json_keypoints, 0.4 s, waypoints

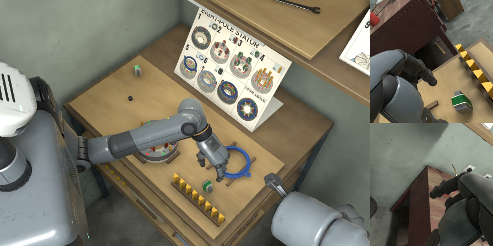R 555 -244 495, 0 0 -100, 100 0 0, 71, tips 17 -13 122, 29 105 124, 6 44 75, -13 40 67. L 497 137 109, 0 -2 -100, -52 85 -1, 36, tips 17 -11 124, 27 -82 125, 6 -44 75, -13 -40 66. Base. Camera 241 -393 1200, 17 55 -82, 95 -31 -1
{"right": {"points": [555.2, -243.6, 614.6, 509.7, -243.6, 494.7, 600.6, -243.5, 494.6], "thumb": [16.8, -13.0, 121.8], "index": [29.0, 104.9, 123.5], "middle": [5.6, 44.1, 75.4], "ring": [-13.1, 39.8, 67.3]}, "left": {"points": [497.1, 139.0, 228.9, 482.2, 160.6, 108.6, 511.0, 113.0, 109.3], "thumb": [16.7, -10.8, 123.5], "index": [26.7, -81.7, 125.1], "middle": [5.6, -44.0, 74.7], "ring": [-13.1, -40.3, 66.5]}, "base": [0.0, 0.0, 0.000]}

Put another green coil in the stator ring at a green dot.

{"right": {"points": [555.1, -242.9, 614.5, 509.5, -242.9, 494.6, 600.4, -242.9, 494.5], "thumb": [16.8, -12.7, 121.9], "index": [29.1, 104.9, 123.5], "middle": [5.6, 44.1, 75.3], "ring": [-13.1, 39.7, 67.6]}, "left": {"points": [496.6, 138.9, 205.5, 481.7, 161.3, 85.3, 510.6, 113.6, 85.7], "thumb": [16.8, -10.6, 123.5], "index": [26.4, -81.9, 125.1], "middle": [5.6, -43.6, 74.2], "ring": [-13.2, -40.3, 66.6]}}
